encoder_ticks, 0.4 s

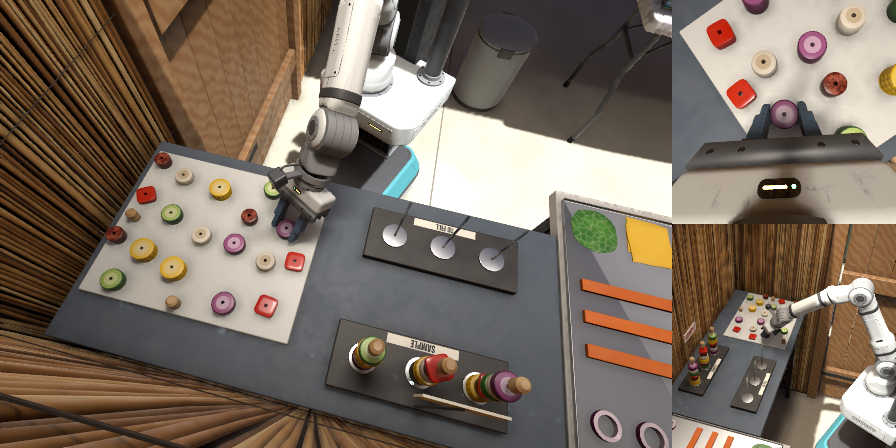R joints -23 24 105 -36 28 -121, 647 182 28, 53 -7 -85, -13 -99 1, 38. Torso joints 348. Camera 857 415 665, -39 -22 -89, -60 80 6
1787,2321,3238,1640,2363,669,38,348

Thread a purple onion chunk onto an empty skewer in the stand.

1774,2282,3210,1696,2425,613,35,349
